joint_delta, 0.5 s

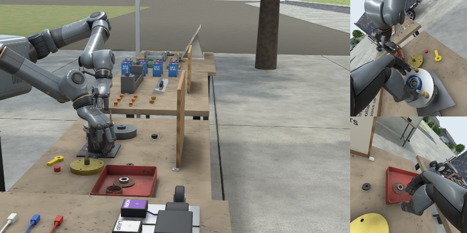R joints 105 58 -121 93 69 -43 85, 714 -215 112, 1 0 -100, 97 -23 1, 30, tips 17 23 123, 26 70 124, 6 70 124, -13 40 67. L joints 103 61 -101 115 97 -31 11, 554 2 144, 1 -1 -100, -46 89 -2, 60, tips 16 -8 123, 27 -85 125, 6 -85 125, -13 -40 66. Torso joints 541. Base. Camera 1489 -1343 591, -40 87 -27, 91 42 1

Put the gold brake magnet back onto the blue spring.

R538601482707386526511499t500500500i500500500m500500500r500500499 L515581543510609436394485t500496500i500504500m500504500r500499499 B500500500
